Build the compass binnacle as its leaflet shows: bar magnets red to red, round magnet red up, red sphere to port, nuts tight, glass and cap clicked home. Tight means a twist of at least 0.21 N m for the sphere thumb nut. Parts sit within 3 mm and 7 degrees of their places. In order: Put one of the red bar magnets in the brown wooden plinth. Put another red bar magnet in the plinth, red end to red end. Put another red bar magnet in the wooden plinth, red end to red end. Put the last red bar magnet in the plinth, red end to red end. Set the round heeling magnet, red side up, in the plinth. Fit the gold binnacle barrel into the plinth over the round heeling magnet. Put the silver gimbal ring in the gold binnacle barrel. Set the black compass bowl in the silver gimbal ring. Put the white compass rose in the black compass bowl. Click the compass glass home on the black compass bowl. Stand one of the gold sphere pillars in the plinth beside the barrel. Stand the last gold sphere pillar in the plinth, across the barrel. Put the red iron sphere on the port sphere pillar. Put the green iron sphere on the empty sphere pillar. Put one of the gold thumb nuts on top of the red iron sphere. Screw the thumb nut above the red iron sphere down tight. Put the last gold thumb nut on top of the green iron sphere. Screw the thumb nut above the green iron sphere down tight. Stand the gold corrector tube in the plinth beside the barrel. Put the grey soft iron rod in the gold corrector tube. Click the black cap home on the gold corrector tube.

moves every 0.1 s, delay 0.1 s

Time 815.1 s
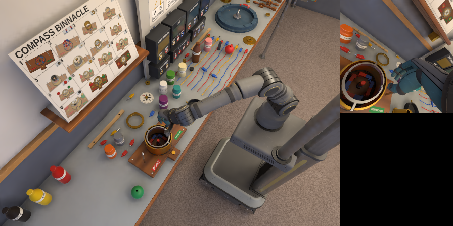C558 R499723382498600500440499580014t513526604i519552605m505553605e590653385

R545509559495527496500t499494502i501504501m500503502
R546511561495527497500
R547511561495527497500
R547512562494528498500
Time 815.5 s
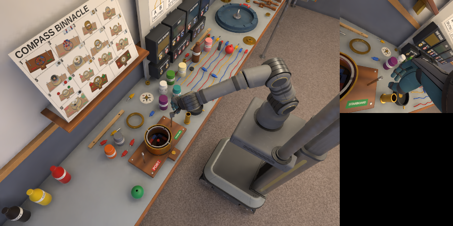C558 R513724401501600494466506594013t513527604i520552605m505553605e596648391

R547513562494528498500
R547515562494528499500
R546520560494527499500
R543527555495525500500
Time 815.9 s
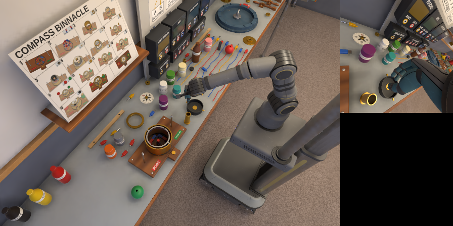C558 R528729421500599487496513599016t512525604i520553605m505553605e602644396

R535536546496521500500
R527542535497516500500
R518543523498510500500
R510539513
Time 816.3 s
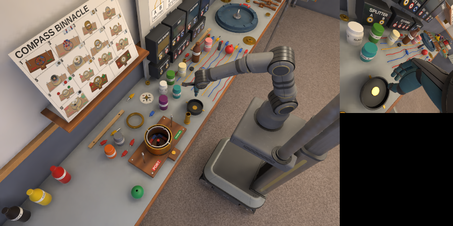C558 R540739436496598482521518596016t512525604i520553605m505553605e601644400

R505527506
R502514503500501500500
hold
hold
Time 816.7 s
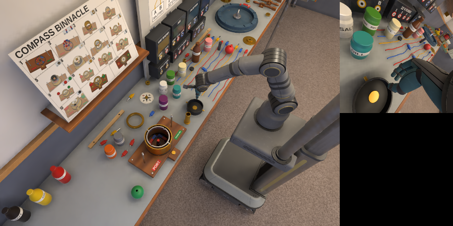C558 R542749439495598482525519595016t512525604i520553605m505553605e596647401

hold
R500506500
R500512500
R500519501
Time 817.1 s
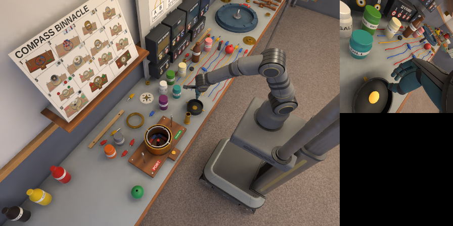C558 R542750439495598482526519595016t512525604i520553605m505553605e596647401

R501522501
R501521501
R501518501
R500512500
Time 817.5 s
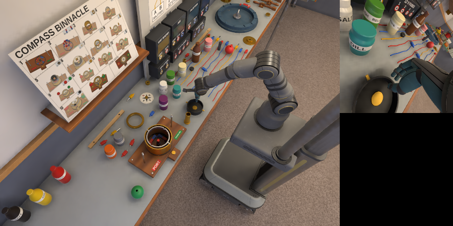C558 R542757439495598482526519595016t512525604i520553605m505553605e592650401

hold
hold
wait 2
Rt500505500i500496500m500495500
hold
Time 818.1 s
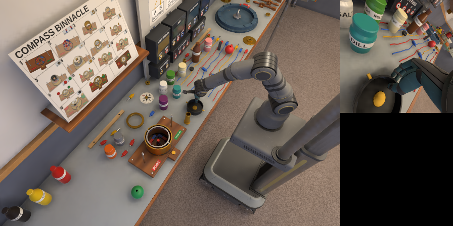C558 R542760439495598482526519595016t512525604i520553605m505553605e590651401

Ri500496500m500495500
Rt500505500i500495500m500495500
Rm500495500
Rt500504500i500495500m500495500
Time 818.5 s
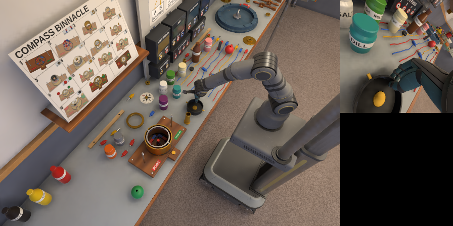C558 R542760439495598482526519595006t512530604i520549605m505548605e590651401

Rt500505500i500495500m500496500
Rt501507498i499497499m500496498
Rt503522489i497490495m499489493
Rt505535478i496484491m498483488
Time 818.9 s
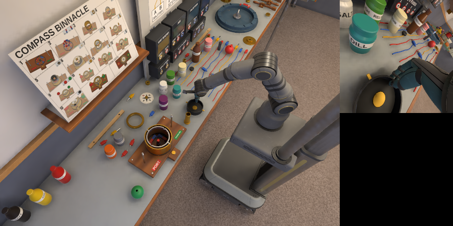C558 R542759439495598482526519595000t512532605i520545606m505545606e590651401

Rt506537475i496481490m498481487
R500499501i496481490
R500492501
R500481501
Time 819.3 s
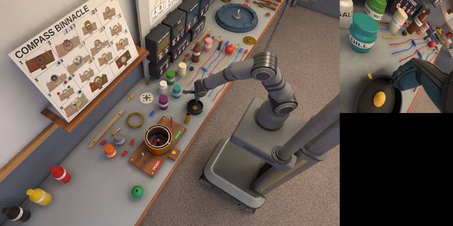C558 R542760439495598482526519595000t513534604i519544605m505544605e590651401

R500467500499499500500i496482490m498481487
R499454498499498500500
R494444493499494500500
R488437485499489500500
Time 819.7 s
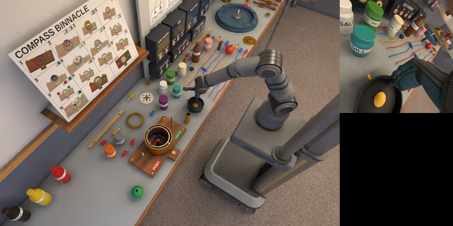C558 R542751439495598482525519595000t512534604i519544605m505544605e595648401

R480439474499481500500
R471446462499473500500
R464458453499466500500
R458469445498461500500
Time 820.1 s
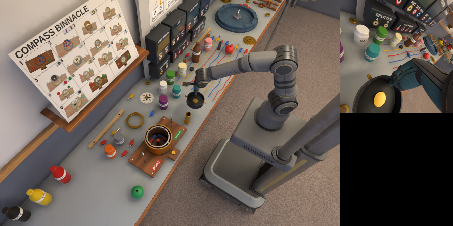C558 R537732432499598481508519598000t513534604i519544605m505544605e605643400

R456477442498459500500
R455482440498458500500
R456484442498459500500
R459486446498461500500
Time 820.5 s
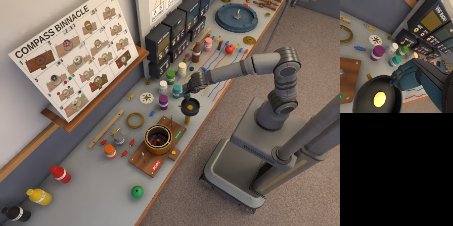C558 R523724413508598481465520591000t513534604i519544605m505544605e604643398

R464488452498466500500
R469489460499471500500
R477492471499479500500
R487495483499487500500
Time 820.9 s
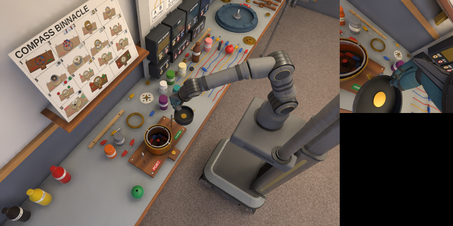C558 R511720397515598485432522570000t513534604i519544605m505544605e599646396

hold
hold
hold
R500499501499500500500
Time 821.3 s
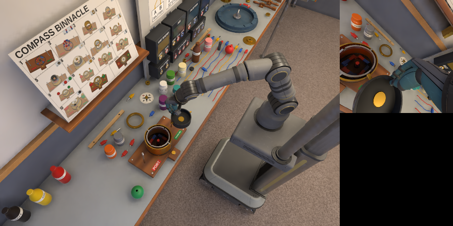C558 R508719392517598486425522562000t513534604i519544605m505544605e597647395

B500501500
B500509500
B501521500
R499499499 B502528500
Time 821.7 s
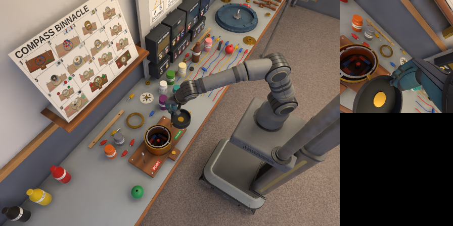C558 R507719391517598486424522562000t513534604i519544605m505544605e596647394

B502523500
B501511500
hold
hold
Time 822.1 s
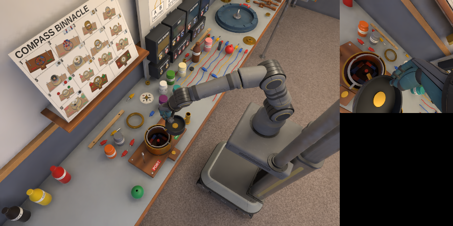C558 R501719384517598486424522562000t513534604i519544605m505544605e590647387

hold
hold
hold
hold
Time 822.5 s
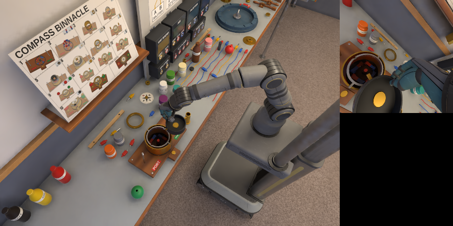C558 R501719384517598486425522562000t513534604i519544605m505544605e590647387

R492503497500496500500t505536476i496483491
R482508493499491500500
R471515488499486499500
R464519486499482499500i495485492m498480487
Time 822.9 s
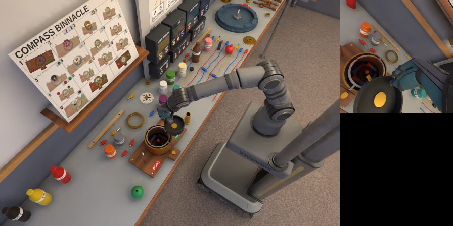C558 R498721383518598487421522557000t512534604i521543605m505544605e589648387

R461521484500480499500
R460521484500480500500
R464519485499481500500
R469516488499484500500
